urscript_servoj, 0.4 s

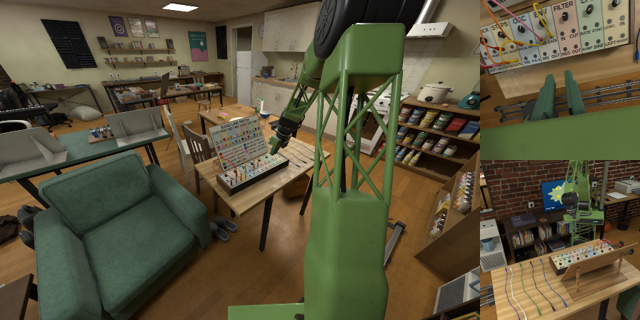R joints 6 26 112 23 31 -61, 798 -22 996, 25 18 -95, 59 -81 0, 18. Torso joints 554. Base. Head -2 35. Camera 28 192 1493, 82 -3 -57, -3 -100 0
servoj([0.0964, 0.4459, 1.9617, 0.4068, 0.5354, -1.0576])
rq_move(211)
set_torso([0.554])
set_base([0.000, 0.000, 0.0000])
set_head([-0.0329, 0.6056])

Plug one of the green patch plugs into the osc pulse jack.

servoj([0.0880, 0.4475, 1.9278, 0.2996, 0.5916, -0.9528])
set_base([0.000, 0.000, -0.0002])
set_head([-0.0355, 0.6064])
